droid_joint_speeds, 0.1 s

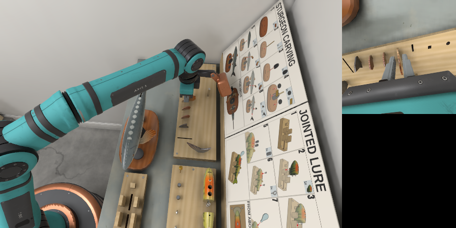R joints 20 21 76 0 82 41, 824 -286 923, 0 -1 -100, 88 47 0, 18. Base. Camera 390 -524 1645, 40 30 -87, 56 -83 -3

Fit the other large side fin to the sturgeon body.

[0.00, 0.01, 0.05, 0.00, -0.06, 0.00, 0.84, 0.000, 0.000, 0.00]
